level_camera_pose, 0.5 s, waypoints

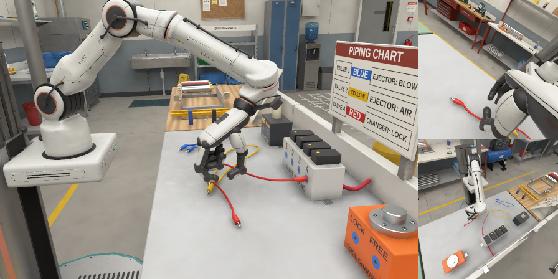R 26 384 739, 6 99 -12, -97 2 -26, 9, tips 24 45 155, 25 89 157, 9 62 105, -14 57 94, -30 56 85. Base. Camera 460, -1 34 94, 100 3 0
R507596435506599488403502474009t500500500i500500500m500500500r500500500l500500500 B500500500

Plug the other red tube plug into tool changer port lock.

R511607421508599488403505477009i499500500
